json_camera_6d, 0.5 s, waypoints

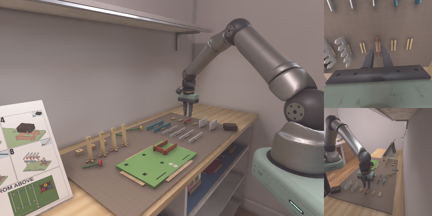R 148 34 1121, 0 96 26, -78 -17 61, 22. Base. Camera 1202, 0 -96 -27
{"arm": {"position": [0.148, 0.034, 1.121], "rotation": [-0.629, 0.205, -0.750, -0.777, -0.167, 0.606], "gripper": 0.022}, "base": [0.000, 0.000, 0.000]}

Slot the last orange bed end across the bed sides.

{"arm": {"position": [0.149, 0.066, 1.132], "rotation": [-0.629, 0.208, -0.749, -0.778, -0.171, 0.605], "gripper": 0.022}, "base": [0.000, 0.000, 0.000]}
